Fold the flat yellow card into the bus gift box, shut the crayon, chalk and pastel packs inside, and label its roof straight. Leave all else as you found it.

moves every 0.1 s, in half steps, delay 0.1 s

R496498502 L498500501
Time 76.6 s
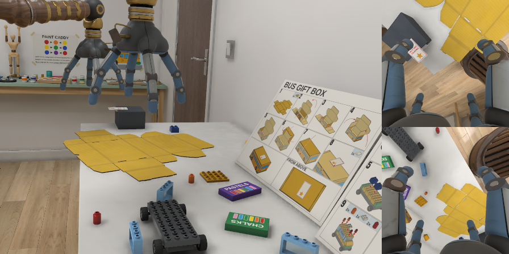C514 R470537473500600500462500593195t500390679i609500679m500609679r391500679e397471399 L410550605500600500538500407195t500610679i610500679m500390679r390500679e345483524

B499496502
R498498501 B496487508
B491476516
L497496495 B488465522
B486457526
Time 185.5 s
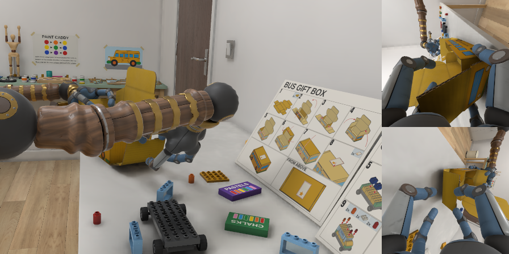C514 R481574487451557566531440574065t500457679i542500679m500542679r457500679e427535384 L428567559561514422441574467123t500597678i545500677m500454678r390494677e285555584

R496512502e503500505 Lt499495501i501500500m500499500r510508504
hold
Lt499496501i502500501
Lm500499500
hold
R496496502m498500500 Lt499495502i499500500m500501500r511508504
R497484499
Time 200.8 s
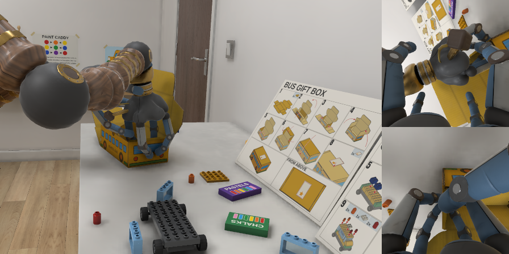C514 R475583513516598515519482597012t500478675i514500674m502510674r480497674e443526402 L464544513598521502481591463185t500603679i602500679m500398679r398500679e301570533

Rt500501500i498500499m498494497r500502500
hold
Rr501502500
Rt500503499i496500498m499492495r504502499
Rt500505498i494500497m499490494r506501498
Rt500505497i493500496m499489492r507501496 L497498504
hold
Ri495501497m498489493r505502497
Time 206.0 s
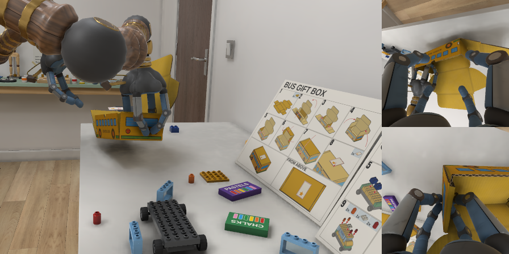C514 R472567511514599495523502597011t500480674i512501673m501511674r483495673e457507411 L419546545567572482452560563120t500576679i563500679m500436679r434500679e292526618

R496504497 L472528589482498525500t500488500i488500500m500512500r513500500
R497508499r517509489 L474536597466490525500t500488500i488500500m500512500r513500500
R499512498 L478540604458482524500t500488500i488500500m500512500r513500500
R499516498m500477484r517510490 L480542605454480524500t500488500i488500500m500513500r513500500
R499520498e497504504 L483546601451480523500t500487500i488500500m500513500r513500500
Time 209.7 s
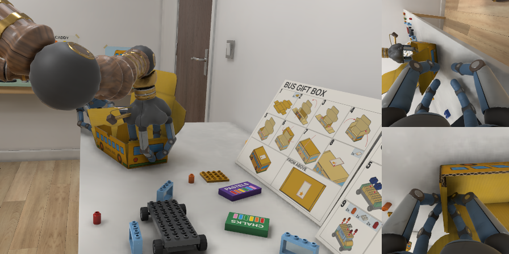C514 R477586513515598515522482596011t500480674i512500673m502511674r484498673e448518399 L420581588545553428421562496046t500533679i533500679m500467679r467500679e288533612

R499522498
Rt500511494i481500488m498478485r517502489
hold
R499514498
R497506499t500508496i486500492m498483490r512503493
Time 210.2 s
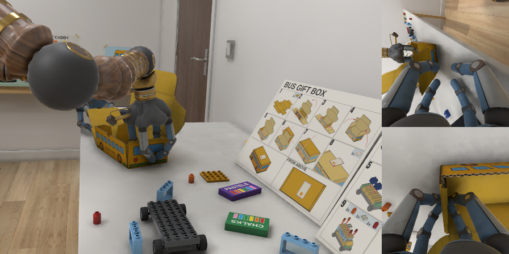C514 R477586513515598515521482596011t500480674i512501673m503511674r484497673e448518399 L420582588545553428421562496046t500533679i533500679m500467679r467500679e288533612

R497506499t500503499i495500497m499494497r504501498
Rt500499500i500500499m500501500r499501500
Ri501500500m500501500r498501500
R497506499t500498500i501500500m500501500r498501500
Rt500498500i501500499m500501499r497501500
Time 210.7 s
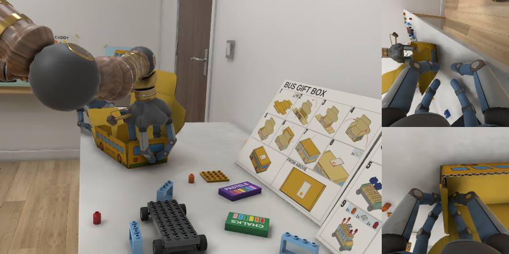C514 R477586513515598515521482596015t500479674i515501674m503513675r483496673e448518399 L420581588545553428421561496046t500533679i533500679m500467679r467500679e288533612

Rt500493501i508500501m499508500r492501502
Rt500488503i513499503m498519502r486502504
Rt500485504i515499504m497523503r487503505
Rt500490504i512499504m497520504
Rt500498502i509499503m498507502
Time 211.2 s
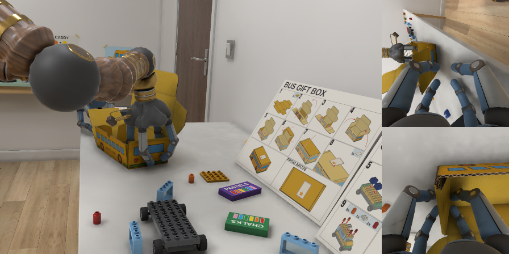C514 R477587513515598515522482596048t500464678i528501677m501532677r469499677e448518399 L420581588545553428421562496046t500533679i533500679m500467679r467500679e288533612

Rt500503501i507499503m499501502
Rt500504500i505499502m500498501r499500501
Rm500497500
Rt500502499i495499498m500497499r502500500
Rt500504498i490500496m500494497r506500498 L499494498t500502500i503500500m500497500r498500500
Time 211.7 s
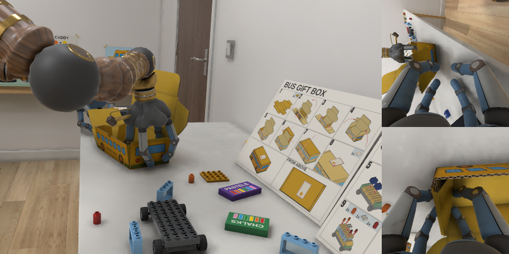C514 R477587513515598515522482596050t500466679i536500680m500535679r467500679e448518399 L420581588545553428421562496046t500533679i533500679m500467679r467500679e288533612

Rt500503498i492500497m500496498r504500498 L496472497502498499500t500508500i508500500m500492500r492500500
Rt500503499i496500499r502500499 L493448495504496498500t500513500i513500500m500487500r487500500
Ri500499500 L491438491504496498500t500516500i517500500m500483500r483500500e480482513
L491438491504496498500t500517500i519500500m500482500r482500500e483480516
Rt500501500 L492440493504496498500t500518500i519500500m500481500r481500500e485482515
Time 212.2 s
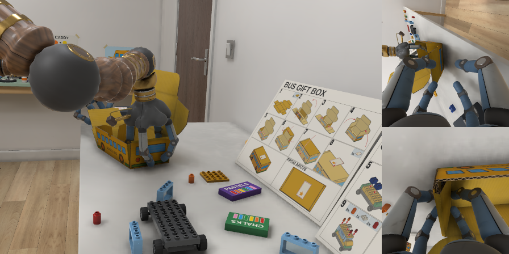C514 R477587513515598515522482596044t500468678i531501678m500532677r470500677e448518399 L419571587548555431422562495076t500548679i547500679m500453679r453500679e284531613

Ri500499500m500501500r499500500 L494442492503498496500t500518500i519500500m500481500r481500500e489484513
Rt500501500i500499501m500501501r499500501 L497446490501498497500t500518500i519500500m500481500r481500500
Rt500500499m500502501r498500501 L502454487501498497500t500518500i519500500m500481500r481500500
Rt500500499i500499501 L507464483498500496500t500518500i519500500m500481500r481500500
Rt500499500i500499500 L510470481495500496500t500517500i519500500m500481500r481500500
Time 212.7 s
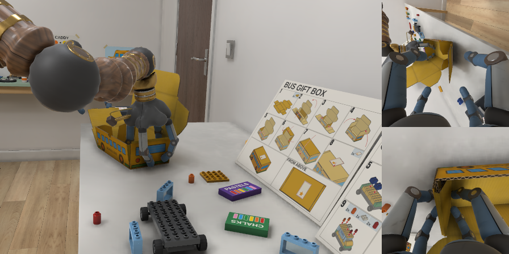C514 R477587513515598515522482596046t500467678i532501679m500533678r469500678e448519399 L419556585551555434423564495133t500577680i576500679m500424679r424500679e280526617

Rt500500501 L514472479495500496500t500517500i518500500m500481500r481500500
Rt500501500i499499499 L514474479495502496500t500518499i518500499m500482499r482500499
L514476479494502497500t500518499i518500499m500482499r482500499
L513478477494500497500t500515498i518500497m500482497r482500497e516502501
L516482474495500496500t500515495i518500494m500482494r482500494e515504499
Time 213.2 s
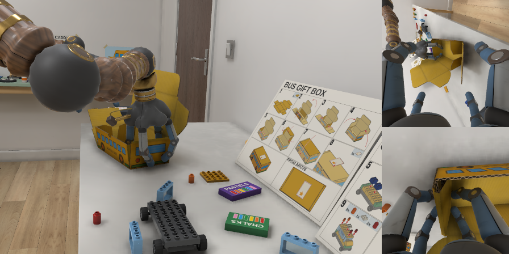C514 R477587513515598515522482596046t500467678i532500678m500533678r469500678e448519399 L423549579552550431425566492191t500606679i605500679m500395679r395500679e283527616

L518488470495500494500t500513493i517500491m500483491r483500491e519510493
L521498467493500495500t500518488i518500488m500482488r482500488
L522504464493500495500t500518486i520500488m500480488r480500488
Ri500499500 L524508460493500495500t500516488i515500491m500485491r485500491
L523510458493500495500m500491495r491500495
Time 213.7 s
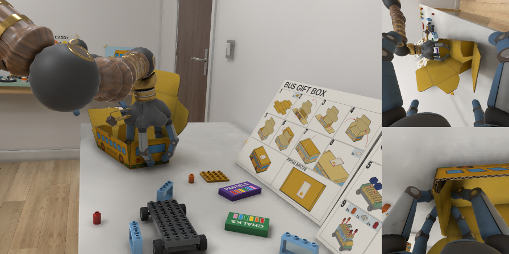C514 R477587513515598515522482596046t500467678i532500678m500533678r469500678e448518399 L429548570554543428428569488195t500631664i632500665m500368665r368500665e287530614

L523514458493500495500
L524518460495500496500t500501499e526518484
L524520460495500496500e524516485
L523518466495500496500
L513510477
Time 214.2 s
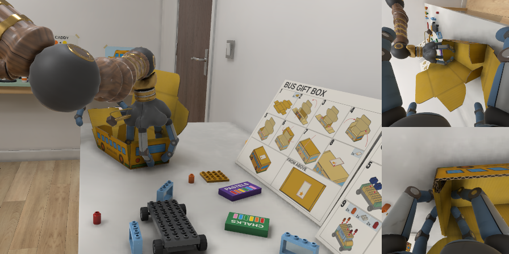C514 R477587513515598515522482596046t500467678i532500678m500533678r469500678e448518399 L436553559555537425431571484195t500637659i637500662m500363662r362500662e293537609

L503502492
hold
Ri499500500 L497498499
hold
hold
Ri500499500 L514518479497500499500
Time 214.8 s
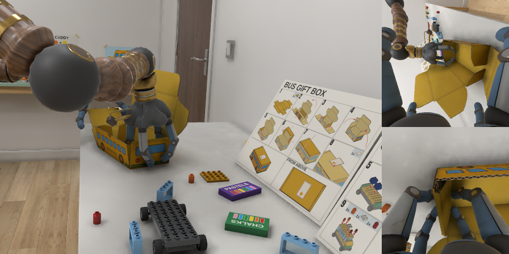C514 R477587513515598515522482596046t500467678i532501679m500533678r469500678e448518399 L438554557555536425432571484195t500637659i637500662m500363662r362500662e295539607

L528536458
L530536453497500499500
Rt500500501 L527526461499500498500e529510487
L522514464
L518506470t500496504i497500502m500503502r503500502
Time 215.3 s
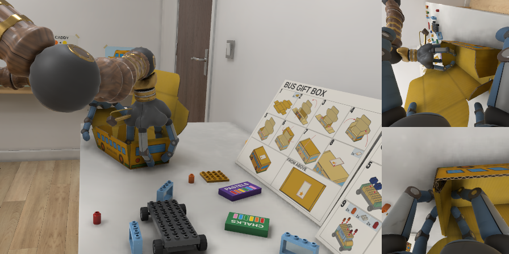C514 R477587513515598515522482596046t500467679i532501679m500533678r469500678e448518399 L445561548555534424432572483195t500637659i637500662m500363662r362500662e301543602

L509502482t500490508i490500505m500510505r510500505
Lt500487511i487500508m500513508r513500508
Lt500487509i488500507m500512507r512500507
Lt500489508i490500507m500510507r510500507
Lt500491506i488500508m500512508r512500508
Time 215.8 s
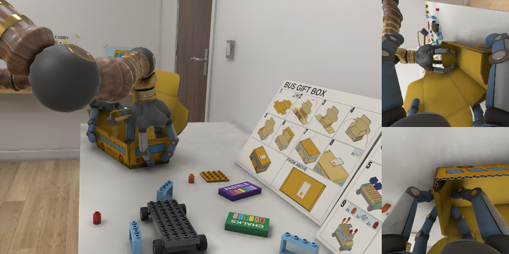C514 R477587513515598515522482596046t500467679i532501679m500533678r469500678e448518399 L447562545555534424432572483195t500623671i625500670m500376670r375500669e303543601

Lt500492505i488500508m500512508r501500500
Rt500500499 L499498498t500497502i487500506m500513506r498500498
Lt500505496i487500503m500513503
Lt500506496i488500501m500512501
Li489500501m500511501
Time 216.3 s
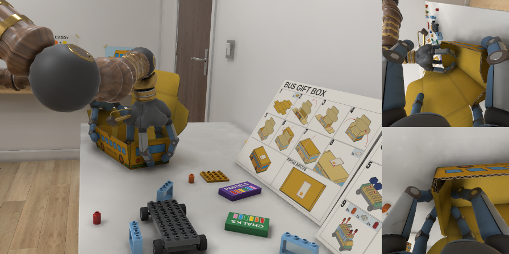C514 R477587513515598515522482596047t500466679i532500679m500533678r469500678e448518399 L447562545555534424432572483195t500619673i606500679m500395679r376500670e303543602

Li488500500m500512500
Li488500500m500512500
Li489500500m500511500
Li488500500m500512500
Li488500500m500512500
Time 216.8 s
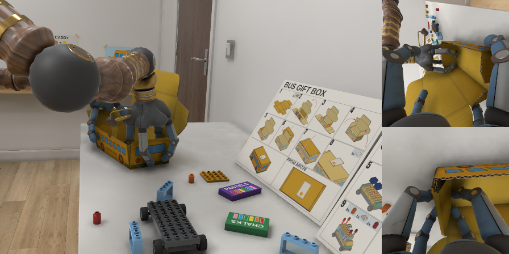C514 R477587513515598515522482596047t500466679i532500679m500533678r469500678e448519399 L447562544555534424432572483190t500622672i588500679m500412679r376500670e303543601

Lt500494504i499500500m500501500r501500501
Lt500477510i486500500m500513500r518500508
Lt500484507i498500500m500502500r502500502
Lt500491503i495500500m500504500r498500499
Rt500502500i499500500 Lt500491502i493500500m500507500r506501502
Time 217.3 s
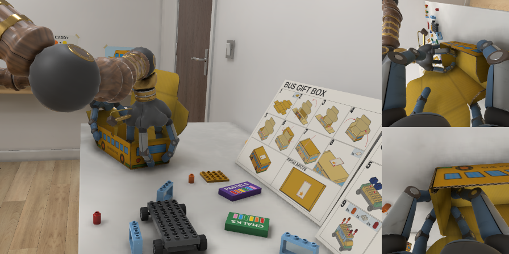C514 R477587512515598515522482596048t500466679i532500679m500533678r468500678e448518399 L447562545555534424432572483163t500607679i576500679m500424679r382499673e303543602

Lt500483504i478500498m500522498r525501508
Lt500474505i466500495m500534495r541501511
Lt500478503i473500495
R498500501 Lt500474499i473500492m500527492r546504509
Rm499503501 L495500496t500473497i484500495m500517495r545507508
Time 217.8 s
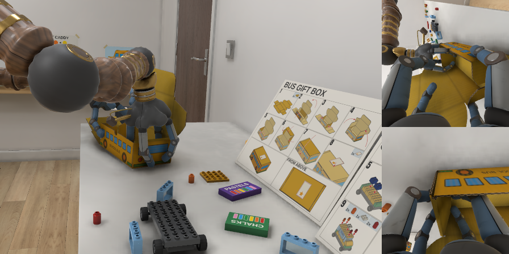C514 R477587512515598516521481596045t500467679i531501679m501532678r468500678e447519399 L447562545556535425432571483116t500591682i544500675m500455675r393493677e303543602

Ri501498500 L493502499500502496500m500510497r542510507
L489502501t500484499i503500502m500497502r531516507
Rt500502499i500497500m498501500r502500500 L487500505502502495500t499491500i513500505m500487505r521518507
R498494496498500501500t500506497i493497497m497493497r508500497 L486502507t499494500i518500506m500482506r515518506
R496488493498498501500t500511495i485499493m498486493r515500493 L487502509501502497500t499497500i517500505m500483505r512516505
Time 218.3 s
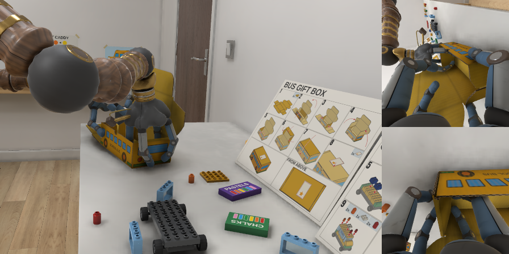C514 R477587513515598516521481596045t500468679i532501679m502533678r469500678e447519399 L445563546557534425434574483106t500586679i540500674m500460674r393489677e301544600

R494486489497496499500t500513494i479499490m499482491r518500491 L488502506503504496500t499498500i514500503m500486503r510513504
R494488488497496499500t500508496i484500492m500487494 L490502507t499498500i510500501m500490501r508510503
R494490489t500504498i490500496m500492497r507500497
R495494491499498498500t500500501i495499498m500497500r502501500 Lt499492501i499500499m500501499r513509504
R498496492t500498502i497499500m499500501r499501502 Lt499487501i491500498m500509498r523510506
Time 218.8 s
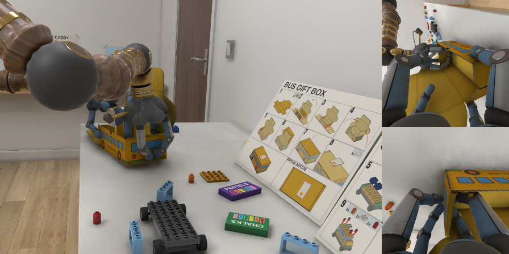C514 R475584511515598515517482597018t500481672i518501673m501519672r484499671e447518397 L443564547556533424436575485129t500592678i557500678m500443678r392494678e299545599

R499498494500498500500t500489506i512498506m499512507r485501508 L497498504503498501500t499484501i487500497m500513497r528510506
Ri514497506m499514507r482501508 Lt499484502r522511506
R501498497i515497506m499514507r486501506 Lt499484502i496500500m500504500r518512505
Ri509497503m500504502r496500501 Lt499488502i504500502m500496502r512513504
Rm500499500 Lt499491501i508500502m500492502r510512503
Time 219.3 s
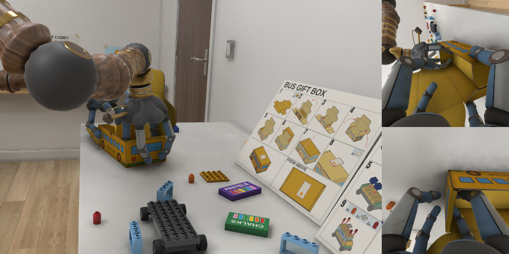C514 R475584510515598515516482597043t500470678i533500680m500533680r468500680e447517396 L443564548556534425435575485116t500591679i545500675m500455676r394492678e299545600

Rm500497498r502500499 Lt499492501i509500502m500491502r508511503
Ri499499500 L497498499500500500500t499493501i507500501m500493501r508510503
Ri498499499m500498499r501500500 Lt499491501i503500500m500497500r510509503
R498494501i497499499 L501500502t499488501i497500499m500503499r514510504
R499492503498500501500i496499498 L501502502t499486501i492500498m500508498r518510505
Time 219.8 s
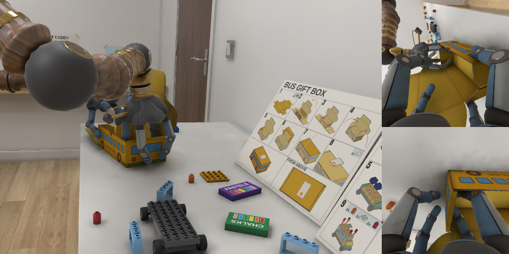C514 R475584510515598515516482597041t500470679i535499681m500531679r470500679e447517396 L443564548556534424435575485127t500592679i555500677m500445678r392494678e299545600

Ri496499499 Lt499485501m500508498r519510505
Ri496499498 L498498501502498499500t499486501m500504499r517510505
Ri496500499 Lt499488501i501500500m500499500r515510504
Ri496500499 Lt499490501i504500501m500496501r513510504
Lt499491501i506500502m500494502r511509504
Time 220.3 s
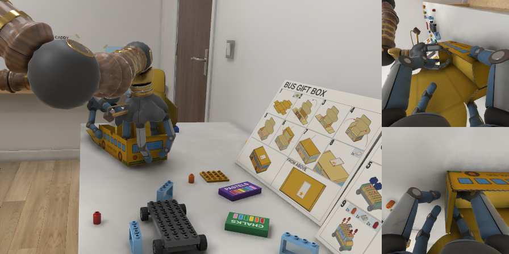C514 R475583510515598515516483597040t500470679i531500679m500530679r470500679e448517397 L444564548556534425435575485119t500590679i548500676m500452676r393493678e299545600

Ri496499498 Lt499492501i506500502m500494502r510509504
R500500496 L497502499t499492501m500496501
R501504493 Lt499491501i500500499m500499500r512509504
R503506492 L498502501t499490501i497500499m500503499r514509504
R503506494 L498504501t499489501i496500499m500504499r515510505
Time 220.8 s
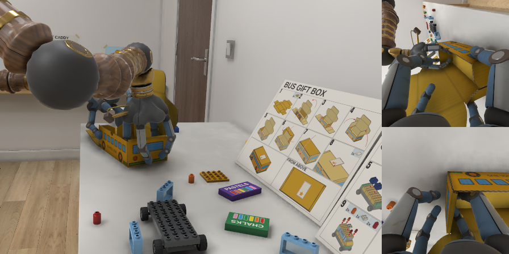C514 R475584510515598515517483597040t500470679i530501679m500530679r470500679e448517396 L444565548557534425436575485125t500590679i554500677m500446678r391493678e299545599

R503508494 Lt499489501
R502510495i497497499 Lt499490501r514510505
R502510495 Lt499491501i501500500m500499500
R500508496i497495499 Lt499492501r513509504
R500506496m498499500 Lt499493501i502500500m500498500
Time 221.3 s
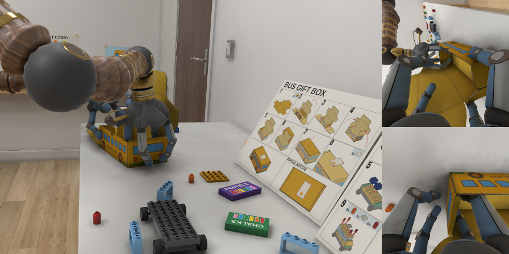C514 R476586509514598515517483597041t500470679i530503679m501531679r470500679e447518396 L444565548556534424435575485120t500589679i551500677m500449677r391492677e300545599

R499504498i498494499 Lt499493501
R496500502i498493500 Lt499492501
R492498506 Lt499492501
R489494510i498494500m499499499 Lt499491501i499500500m500501500r514510505
R490492512i499495500 Lt499491501
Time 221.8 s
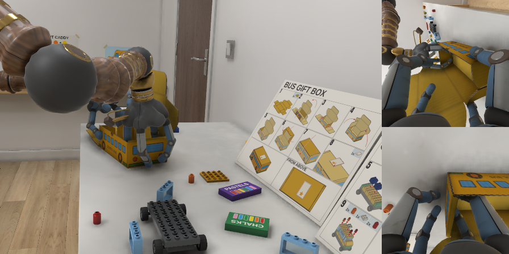C514 R475587510514598515517483597040t500470679i528499678m499530679r470500679e447518397 L444565548556534424435574485122t500589679i553500677m500447677r391492677e300545599

R491492509i501497500m501500500 Lt499491501
R494494505 Lt499491501
Ri502500500
Ri502501500
Ri503502500
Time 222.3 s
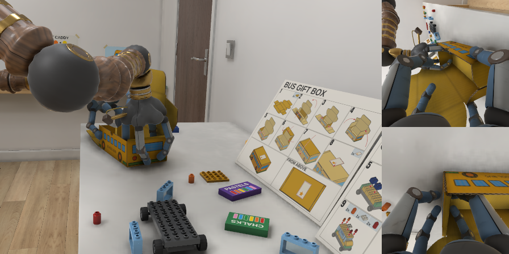C514 R474586512515598515516483597040t500470679i528497678m500530679r470500679e447518398 L444565548556534424435574485121t500589679i552500677m500448677r391492678e300545600

hold
Ri503501501
Ri502501501
Ri502501501
hold
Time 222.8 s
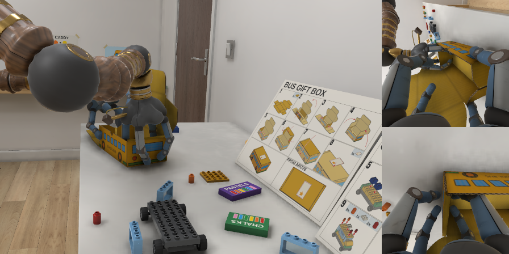C514 R474586512515598515516483597040t500470679i530500679m500530679r470500679e447518398 L444565548556534424435574485121t500589679i552500677m500448677r391492678e300545600

hold
hold
R496492497499504498500t500503500i496500500m500496500r504500500
R494486497499508498500t500505500i495500500m500495500r505500500
R496490497i494500500m500495500r505500500
